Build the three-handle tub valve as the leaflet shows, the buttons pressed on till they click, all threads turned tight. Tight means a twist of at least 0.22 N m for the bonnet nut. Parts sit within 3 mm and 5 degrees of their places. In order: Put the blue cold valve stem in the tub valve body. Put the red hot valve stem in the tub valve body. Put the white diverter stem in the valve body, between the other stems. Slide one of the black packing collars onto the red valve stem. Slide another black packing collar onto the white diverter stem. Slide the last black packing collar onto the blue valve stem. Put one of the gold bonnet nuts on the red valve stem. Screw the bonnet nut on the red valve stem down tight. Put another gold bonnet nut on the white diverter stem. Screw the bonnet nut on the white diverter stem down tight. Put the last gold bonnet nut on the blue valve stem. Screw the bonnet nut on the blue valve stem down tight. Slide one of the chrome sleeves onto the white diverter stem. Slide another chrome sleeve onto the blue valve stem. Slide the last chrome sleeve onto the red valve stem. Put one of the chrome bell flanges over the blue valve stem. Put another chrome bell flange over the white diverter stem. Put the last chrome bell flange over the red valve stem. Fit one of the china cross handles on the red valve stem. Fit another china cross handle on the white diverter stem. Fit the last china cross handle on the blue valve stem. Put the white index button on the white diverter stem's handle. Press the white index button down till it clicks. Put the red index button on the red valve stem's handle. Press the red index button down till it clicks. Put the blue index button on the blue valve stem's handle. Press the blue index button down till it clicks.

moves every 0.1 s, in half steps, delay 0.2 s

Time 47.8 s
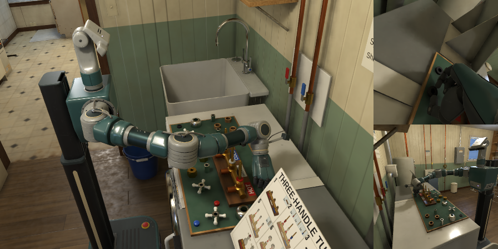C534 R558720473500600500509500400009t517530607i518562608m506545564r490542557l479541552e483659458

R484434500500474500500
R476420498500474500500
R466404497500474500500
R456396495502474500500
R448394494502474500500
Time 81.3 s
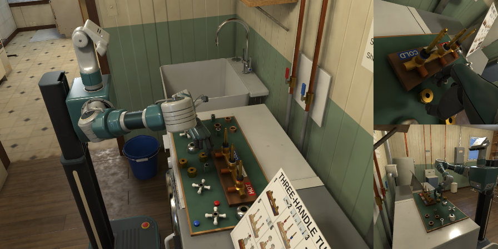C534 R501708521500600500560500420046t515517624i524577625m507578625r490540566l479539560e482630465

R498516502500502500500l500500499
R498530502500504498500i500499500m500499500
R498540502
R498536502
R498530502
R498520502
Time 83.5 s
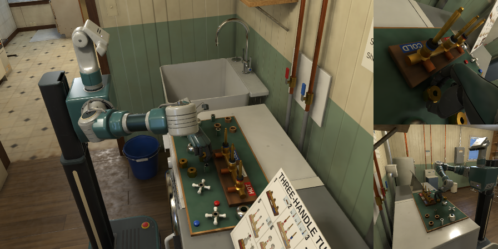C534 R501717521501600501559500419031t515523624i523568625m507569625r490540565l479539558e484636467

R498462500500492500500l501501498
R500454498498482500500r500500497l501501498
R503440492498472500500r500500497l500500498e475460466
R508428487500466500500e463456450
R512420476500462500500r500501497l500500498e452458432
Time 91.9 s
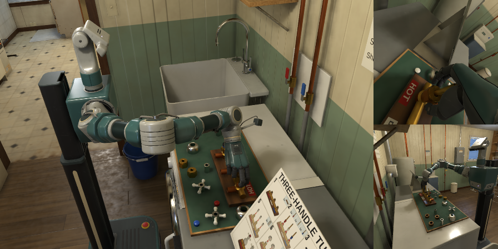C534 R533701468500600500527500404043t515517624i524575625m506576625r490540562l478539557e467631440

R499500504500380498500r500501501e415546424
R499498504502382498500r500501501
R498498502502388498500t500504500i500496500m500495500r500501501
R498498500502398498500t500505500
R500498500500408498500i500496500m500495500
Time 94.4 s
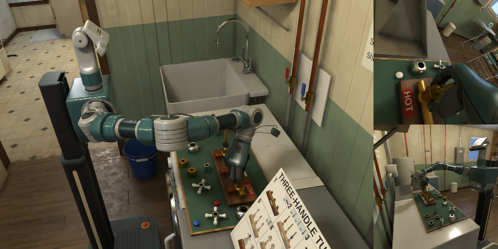C534 R533701469501600500439501420030t512523624i523569625m506568624r490542557l478541552e476637449

R498496498500528500500t500499500i500501500m500500499r500499501l500499501
Rt501498500m500501500
R498498500500488500500t502498500i500502500m500501500
R498498500500446500500t502498500i500503500m500502500e491482493
R496498501500404500500t501498500m500503500
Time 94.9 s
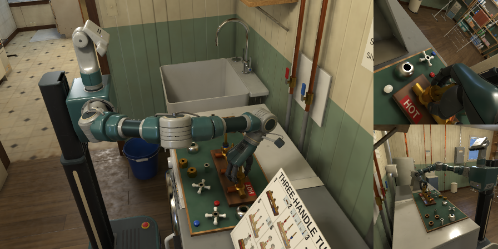C534 R533701468501600500414500449035t511520624i523570625m506570625r490541557l478541552e479638454

R496498501500382500500t501498500m500503500
R496500501500378500500t500499500i500501500
R498500502500380500500t501500500i500502500m500502500r500498503l501499503e454480444
R498500502500380500500t502500500m500502500r500499506
R498500502500380500500e437512424
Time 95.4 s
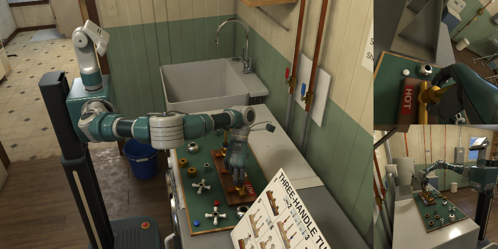C534 R533701468501600500482500402041t513518624i524573625m506574625r490541557l478541552e473633447

R498498502500380500500i500501500l500500502
R498498502502380500500r500500502
R497498504502380498500r500500502l500500502e415552420
R498500502502382498500r500500502
R498500500500386498500t501503500i500498500m500498500r500500502l501499503
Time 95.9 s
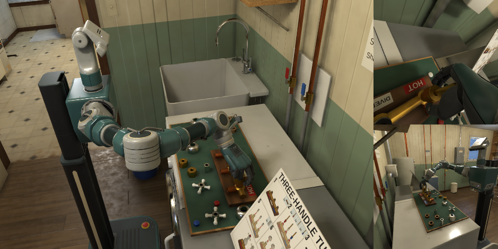C534 R533701468500600500576500435042t514518624i524575625m506575625r490540563l478540556e457635429

R500498502500396498500t501505500i500496500m500496500r500500502l501499503
R500496502502404498500
R502498500502430498500t500504500i500496500m500496500
R500498500502464498500t500503500i500501500m500496500
Ri500499500m500499500
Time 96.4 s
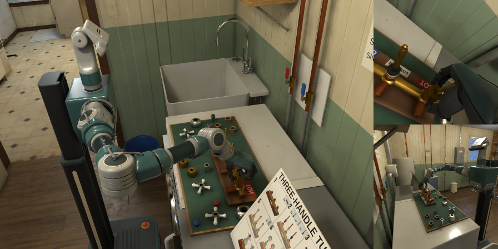C534 R533701468500600499598500520035t515522624i524572625m506572625r490540566l479539560e441645417

Rt500511498i499496499m500497499r500500497l500500498
Rt501519496i499491499m500494498
Rt501520494i499491498m500493497r500500497l501500497
Rt501521495i499489498m500492498r500500497l501501497
R500500502500508500500t501521494m500491497r500500497
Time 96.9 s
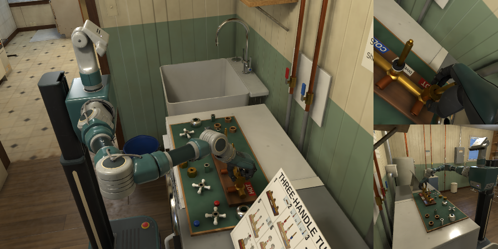C534 R533701468501600500596499529031t516524624i523571625m506568624r490540564l479539558e440646416

R500500500500540502500i499489498m500492498r500500497l501500498e510508503
R498500500498572502500r500500497l500500498
R498500500498594500500l500500498
R498500500498606500500r500501497l500500498
R498500500500614500500
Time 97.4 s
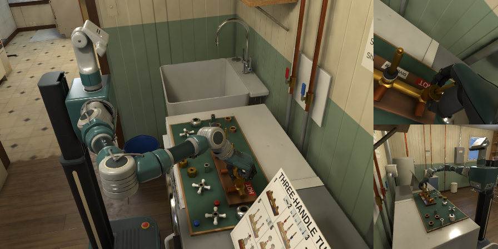C534 R533701468500600500600500497030t516524624i524570625m507568624r490540560l479540554e442646417

R498500500500620502500l500501498e586472562
R498500500498622502500
R498500500498622502500r499501499
R498500500498622502500e575488576
R498500500500622502500e567480579
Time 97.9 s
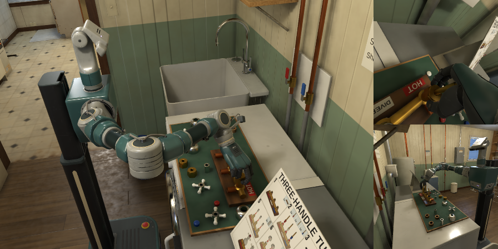C534 R533701468501600500552500415030t515523624i524570625m507568624r490541557l478541551e459641428

R496500499500624502500t504521495i498491498r500501499l500501499e560474582
R496498499500624502500e551480577
R498498500500622502500e541496565
R498498500500618502500e534506556
R498498500500596500500t503511498i500495499m500496499
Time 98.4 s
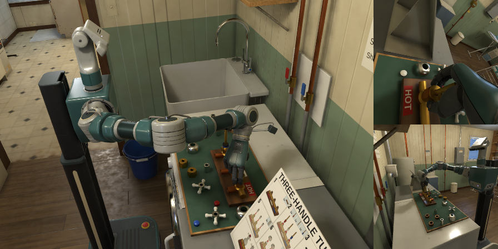C534 R533701468501600500453500412030t514523624i524569625m506568625r490542556l478542551e475636447

R498498500500554500500t501501500i500499500m500499500
R498498500502520498500t501499500i500501500m500501500
Rt501498500i500502500
R497498504502480500500t501498500i500503500m500502500
R497498504500436500500t500498500i500503500m500502500
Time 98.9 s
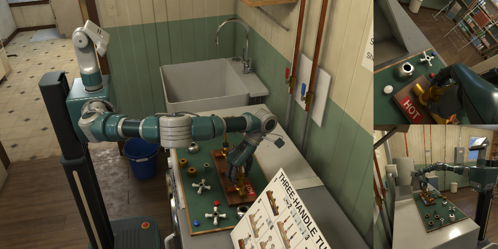C534 R533701468501600500414500449033t514521624i524570625m506569625r490542556l478542550e479638454

R497498504500398500500t500496500i500504500m500506500r500498502l500500502
R496498501500382500500t501497500r500498506l500499503e468468461
R496500499500378500500l501498506
R498500500500380500500t501500500l500499503
R498500502500380500500r500500502l501498504
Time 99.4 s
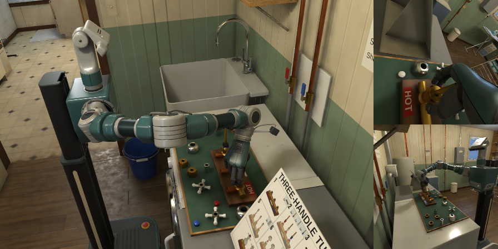C534 R533701468500600500466500406043t514518624i524575625m506575625r490540560l478541553e475633449

R497498504500380500500r500500502l501499503e434518419
R497498504502378500500r500500502l501499503
R498500502502380500500r500500502e414546412
R500500502500380498500r500500502l500500502
R498500502500382498500r500500502l500500501
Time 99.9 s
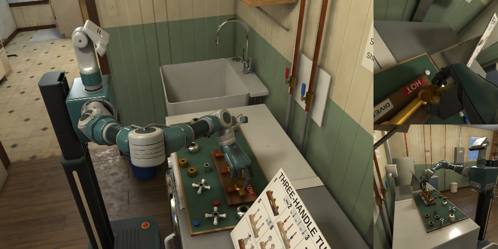C534 R533701468500600500564500423043t515518624i524575625m506576625r490540564l479539558e460634432

R500498502502388498500t500505500i500496500m500496500
R500498502502398498500i500495500
R500496500502408498500t500505500i500495500m500495500
R500496500502438498500t499500500i500495500m500495500
R500498500502472498500t500504499i500498500m500499500
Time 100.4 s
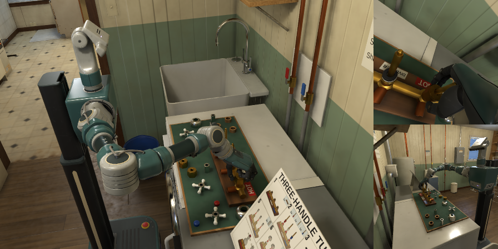C534 R533701468500600499600500508036t515521625i524571625m506572625r490540566l479539559e443644417

Rt501512498i499495499m500496499r500500498l500501498
Rt501516497i499495499m500495498r500500497l501500497
R498500502500526502500t501514497i499495498m500494498l501501497
R498500502500560502500t501515496i499492498m500492497r500500497l501501497e515504506
R498498502498586500500t502514497m500492498r500500497
